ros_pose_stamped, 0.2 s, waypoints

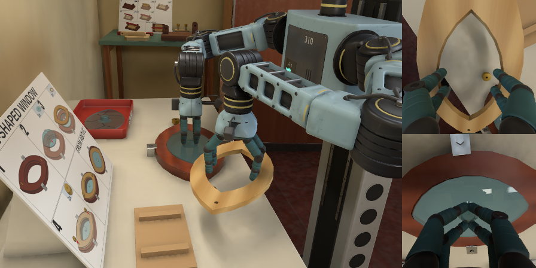R 385 -108 46, 0 0 -100, 16 99 0, 0, tips 19 -7 130, 19 4 130, -19 5 130, -19 -7 131. L 352 183 107, 0 0 -100, 86 -51 0, 80, tips 19 50 131, 19 -47 131, -19 -47 131, -19 49 132. Base. Camera 602 845 493, -23 -89 -40, -97 24 3
right_pose: {position: {x: 0.3848, y: -0.1079, z: 0.0464}, orientation: {x: 0.081, y: 0.997, z: 0.002, w: 0.001}}
right_gripper: {position: 0.0000}
right_thumb: {thumb_x: 0.0191, thumb_y: -0.0071, thumb_z: 0.1295}
right_index: {index_x: 0.0186, index_y: 0.0043, index_z: 0.1303}
right_middle: {middle_x: -0.0186, middle_y: 0.0046, middle_z: 0.1303}
right_ring: {ring_x: -0.0186, ring_y: -0.0065, ring_z: 0.1311}
left_pose: {position: {x: 0.3521, y: 0.1833, z: 0.1070}, orientation: {x: -0.869, y: -0.495, z: -0.001, w: 0.001}}
left_gripper: {position: 0.0800}
left_thumb: {thumb_x: 0.0186, thumb_y: 0.0496, thumb_z: 0.1314}
left_index: {index_x: 0.0186, index_y: -0.0467, index_z: 0.1314}
left_middle: {middle_x: -0.0186, middle_y: -0.0469, middle_z: 0.1315}
left_ring: {ring_x: -0.0186, ring_y: 0.0495, ring_z: 0.1315}
base: {forward: 0.0000, left: 0.0000, turn_left: 0.000}

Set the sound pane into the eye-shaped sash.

right_pose: {position: {x: 0.3824, y: -0.1093, z: 0.0464}, orientation: {x: 0.081, y: 0.997, z: 0.001, w: -0.001}}
right_gripper: {position: 0.0005}
right_thumb: {thumb_x: 0.0182, thumb_y: 0.0007, thumb_z: 0.1257}
right_index: {index_x: 0.0186, index_y: -0.0101, index_z: 0.1224}
right_middle: {middle_x: -0.0186, middle_y: -0.0103, middle_z: 0.1223}
right_ring: {ring_x: -0.0186, ring_y: 0.0100, ring_z: 0.1229}
left_pose: {position: {x: 0.3522, y: 0.1834, z: 0.1075}, orientation: {x: -0.867, y: -0.498, z: 0.000, w: 0.002}}
left_gripper: {position: 0.1117}
left_thumb: {thumb_x: 0.0205, thumb_y: 0.0832, thumb_z: 0.1186}
left_index: {index_x: 0.0186, index_y: -0.0928, index_z: 0.1112}
left_middle: {middle_x: -0.0186, middle_y: -0.0921, middle_z: 0.1120}
left_ring: {ring_x: -0.0186, ring_y: 0.0930, ring_z: 0.1115}
base: {forward: -0.0001, left: 0.0000, turn_left: -0.001}
